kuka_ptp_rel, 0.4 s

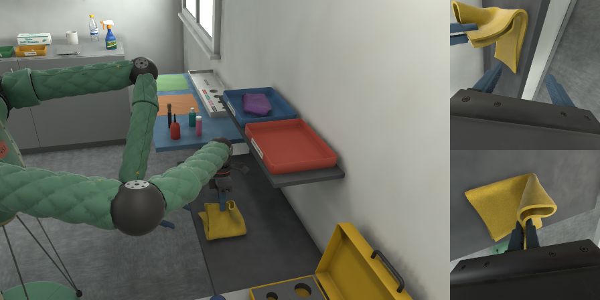R joints 97 35 -109 94 86 -89 -121, 830 -199 898, -1 -28 -96, 0 -96 28, 6. L joints 98 5 -121 114 35 -85 35, 683 -161 848, 79 0 -62, -62 0 -79, 84. Torso joints 640. Base. Camera 542 -1168 1767, 24 81 -53, 96 -27 4

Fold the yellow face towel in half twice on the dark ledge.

R: PTP_REL {A1 0.41, A2 -3.07, A3 -2.05, A4 -0.87, A5 -0.61, A6 -1.73, A7 2.04}
L: PTP_REL {A1 0.05, A2 0.08, A3 0.02, A4 0.06, A5 0.02, A6 0.04, A7 -0.01}
